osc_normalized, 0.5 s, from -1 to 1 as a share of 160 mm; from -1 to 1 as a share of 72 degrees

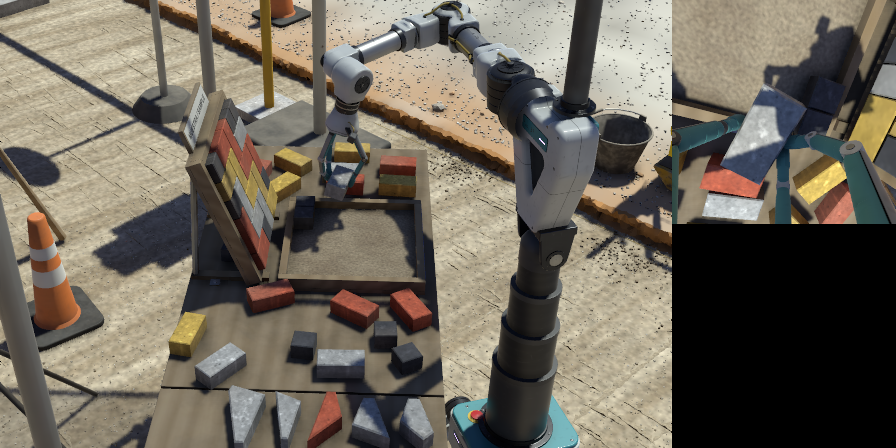R 391 -447 971, 19 -6 -98, 85 -49 19, 31, tips 0 -55 200, 4 2 197, -5 2 198. Base. Camera 931 1558 2288, -22 -79 -58, -96 27 0

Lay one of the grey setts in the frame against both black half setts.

[0.145, 0.130, 0.001, -0.025, -0.007, 0.090, 0.67, 0.000, 0.000, 0.000, 0.000, 0.000, 0.000, 0.000, 0.000, 0.000, 0.000, 0.000, 0.000]
